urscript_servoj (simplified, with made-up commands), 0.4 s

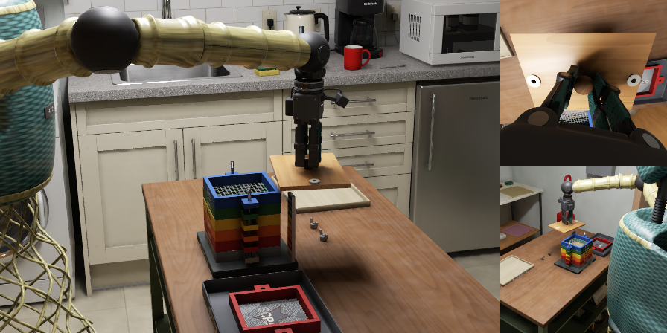R joints 109 33 67 87 106 80 -125, 839 -147 254, 0 -1 -100, -11 -99 1, 29. Torso joints 680. Base. Camera 900 -1758 771, -11 94 -32, 99 11 -2
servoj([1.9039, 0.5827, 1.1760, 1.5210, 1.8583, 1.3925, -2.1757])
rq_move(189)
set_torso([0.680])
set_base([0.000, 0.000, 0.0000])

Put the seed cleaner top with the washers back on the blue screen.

servoj([1.9485, 0.6393, 1.1824, 1.6801, 1.8636, 1.3945, -2.1347])
rq_move(255)
set_base([0.000, 0.000, -0.0001])
